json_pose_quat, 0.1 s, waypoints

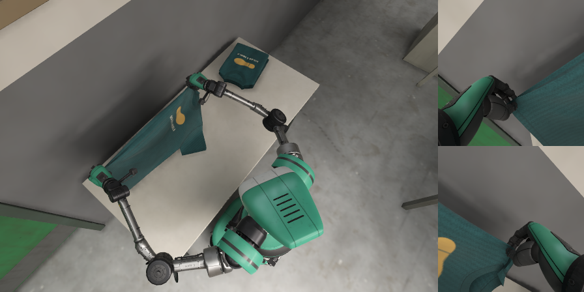R 716 -292 1190, 50 0 -87, 87 0 50, 0, tips 15 44 122, 19 58 125, 5 57 125, -12 53 122, -28 55 109. L 719 318 1190, 50 0 -87, -87 0 -50, 2, tips 17 -42 123, 24 -59 126, 3 -59 125, -13 -53 122, -28 -54 109. Base. Camera 100 247 2248, 24 -31 -92, -79 -62 0
{"right": {"position": [0.716, -0.292, 1.190], "rotation": [0.183, 0.683, 0.683, 0.183], "gripper": 0.000, "thumb": [0.015, 0.044, 0.122], "index": [0.019, 0.058, 0.125], "middle": [0.005, 0.057, 0.125], "ring": [-0.012, 0.053, 0.122], "little": [-0.028, 0.055, 0.109]}, "left": {"position": [0.719, 0.318, 1.190], "rotation": [0.183, -0.683, 0.684, -0.182], "gripper": 0.002, "thumb": [0.017, -0.042, 0.123], "index": [0.024, -0.059, 0.126], "middle": [0.003, -0.059, 0.125], "ring": [-0.013, -0.053, 0.122], "little": [-0.028, -0.054, 0.109]}, "base": [0.000, 0.000, 0.000]}

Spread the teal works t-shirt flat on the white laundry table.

{"right": {"position": [0.731, -0.272, 1.244], "rotation": [0.220, 0.672, 0.672, 0.220], "thumb": [0.019, 0.069, 0.109], "index": [0.020, 0.041, 0.119], "middle": [0.005, 0.049, 0.121], "little": [-0.028, 0.056, 0.109]}, "left": {"position": [0.733, 0.339, 1.245], "rotation": [0.221, -0.672, 0.672, -0.220], "gripper": 0.000, "thumb": [0.019, -0.069, 0.108], "index": [0.020, -0.039, 0.118], "middle": [0.004, -0.049, 0.121], "ring": [-0.013, -0.052, 0.122]}, "base": [0.000, 0.000, -0.001]}
